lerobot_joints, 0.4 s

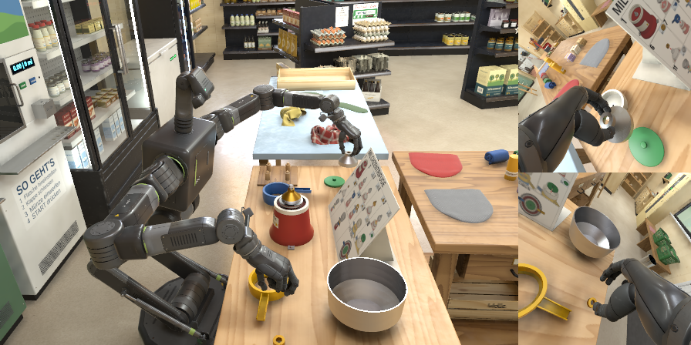R joints 131 88 -113 107 -97 62 -162, 483 -449 153, -1 0 -100, 100 5 -1, 44, tips 15 17 124, 24 76 126, 7 77 125, -10 40 66, -21 39 60. L joints 119 63 -108 79 102 -53 -5, 613 397 158, 0 0 -100, -94 33 0, 27, tips 15 -24 124, 24 -65 125, 7 -67 126, -10 -41 57, -22 -41 51. Torso joints 174. Base. Camera 678 -1235 922, -24 85 -47, 97 25 -4
{"right_j1.pos": 130.7, "right_j2.pos": 88.0, "right_j3.pos": -112.9, "right_j4.pos": 107.2, "right_j5.pos": -97.5, "right_j6.pos": 61.9, "right_j7.pos": -161.8, "right_grip.pos": 46, "right_thumb_x.pos": 15.1, "right_thumb_y.pos": 17.3, "right_thumb_z.pos": 124.0, "right_index_x.pos": 23.8, "right_index_y.pos": 76.3, "right_index_z.pos": 125.6, "right_middle_x.pos": 6.5, "right_middle_y.pos": 76.6, "right_middle_z.pos": 125.1, "right_ring_x.pos": -9.6, "right_ring_y.pos": 40.4, "right_ring_z.pos": 66.1, "right_little_x.pos": -21.0, "right_little_y.pos": 38.8, "right_little_z.pos": 59.9, "left_j1.pos": 118.5, "left_j2.pos": 62.8, "left_j3.pos": -107.8, "left_j4.pos": 79.2, "left_j5.pos": 101.6, "left_j6.pos": -53.3, "left_j7.pos": -5.5, "left_grip.pos": 28, "left_thumb_x.pos": 15.2, "left_thumb_y.pos": -23.9, "left_thumb_z.pos": 124.3, "left_index_x.pos": 24.3, "left_index_y.pos": -64.7, "left_index_z.pos": 125.2, "left_middle_x.pos": 6.8, "left_middle_y.pos": -66.8, "left_middle_z.pos": 125.5, "left_ring_x.pos": -9.7, "left_ring_y.pos": -41.4, "left_ring_z.pos": 56.8, "left_little_x.pos": -21.6, "left_little_y.pos": -40.9, "left_little_z.pos": 51.5, "t1.pos": 173.5, "forward.pos": 0.0, "left.pos": 0.0, "turn_left.pos": 0.0}

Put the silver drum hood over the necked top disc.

{"right_j1.pos": 122.5, "right_j2.pos": 88.2, "right_j3.pos": -118.0, "right_j4.pos": 101.0, "right_j5.pos": -100.5, "right_j6.pos": 48.0, "right_j7.pos": -163.4, "right_grip.pos": 46, "right_thumb_x.pos": 15.2, "right_thumb_y.pos": 17.2, "right_thumb_z.pos": 124.0, "right_index_x.pos": 23.7, "right_index_y.pos": 76.3, "right_index_z.pos": 125.6, "right_middle_x.pos": 6.5, "right_middle_y.pos": 75.9, "right_middle_z.pos": 125.0, "right_ring_x.pos": -9.7, "right_ring_y.pos": 40.5, "right_ring_z.pos": 65.8, "right_little_x.pos": -21.2, "right_little_y.pos": 39.3, "right_little_z.pos": 59.5, "left_j1.pos": 123.8, "left_j2.pos": 61.9, "left_j3.pos": -105.8, "left_j4.pos": 90.6, "left_j5.pos": 104.8, "left_j6.pos": -58.5, "left_j7.pos": -6.2, "left_grip.pos": 12, "left_thumb_x.pos": 16.1, "left_thumb_y.pos": -36.5, "left_thumb_z.pos": 121.4, "left_index_x.pos": 23.3, "left_index_y.pos": -59.0, "left_index_z.pos": 123.6, "left_middle_x.pos": 6.5, "left_middle_y.pos": -59.8, "left_middle_z.pos": 123.3, "left_ring_x.pos": -10.5, "left_ring_y.pos": -42.1, "left_ring_z.pos": 56.3, "left_little_x.pos": -21.2, "left_little_y.pos": -40.7, "left_little_z.pos": 51.4, "t1.pos": 173.4, "forward.pos": 0.0, "left.pos": 0.0, "turn_left.pos": 0.0}
